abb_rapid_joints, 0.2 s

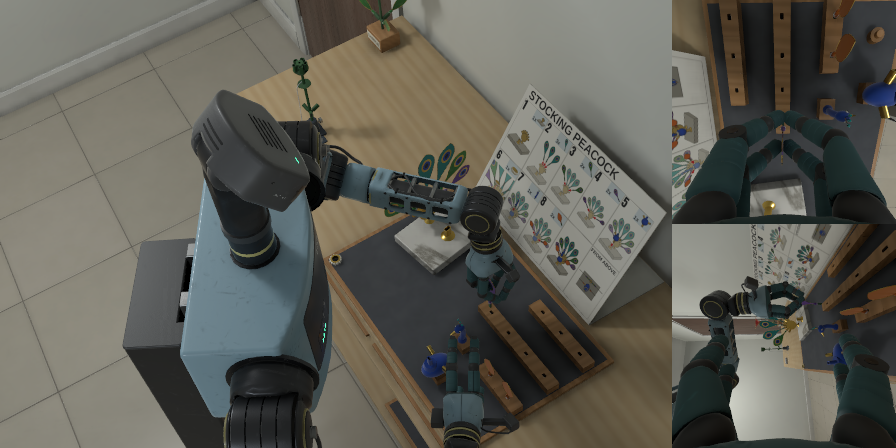R joints 0 29 -47 95 111 -38 76, 327 61 216, 11 97 -20, 4 -21 -98, 112, tips 19 -66 131, 19 66 131, -19 66 131, -19 -66 131. L joints -4 35 -15 102 38 -80 48, 393 276 131, 9 -14 -99, -87 -49 -1, 0, tips 18 7 131, 19 -6 131, -19 -9 131, -19 5 131. Torso joints 929. Base. Camera 310 -729 1669, -12 61 -78, 99 2 -14
T_ROB_R: MoveAbsJ [0.4,28.5,-46.7,94.9,110.9,-37.9,76.1], vmax, fine, tool0;
T_ROB_R: g_MoveTo 111.7;
T_ROB_R: Set_thumb [18.6,-65.9,131.1];
T_ROB_R: Set_index [18.6,65.7,131.2];
T_ROB_R: Set_middle [-18.6,65.7,131.2];
T_ROB_R: Set_ring [-18.6,-65.7,131.2];
T_ROB_L: MoveAbsJ [-4.2,35.2,-14.8,101.7,38.3,-79.9,47.7], vmax, fine, tool0;
T_ROB_L: g_MoveTo 0.0;
T_ROB_L: Set_thumb [18.4,6.7,131.0];
T_ROB_L: Set_index [18.6,-5.8,131.3];
T_ROB_L: Set_middle [-18.6,-8.7,131.1];
T_ROB_L: Set_ring [-18.6,5.4,131.3];
Set_torso [929.2];
Set_base [0.0,0.0,0.0];

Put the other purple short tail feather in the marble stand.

T_ROB_R: MoveAbsJ [0.4,28.6,-46.8,95.0,110.9,-37.8,76.2], vmax, fine, tool0;
T_ROB_L: MoveAbsJ [-7.6,38.4,-15.7,108.4,34.9,-81.5,48.3], vmax, fine, tool0;
T_ROB_L: Set_thumb [18.4,4.7,130.0];
T_ROB_L: Set_index [18.6,-1.8,129.3];
T_ROB_L: Set_middle [-18.6,-3.9,129.4];
T_ROB_L: Set_ring [-18.6,0.3,129.0];
Set_base [0.1,0.0,0.0];
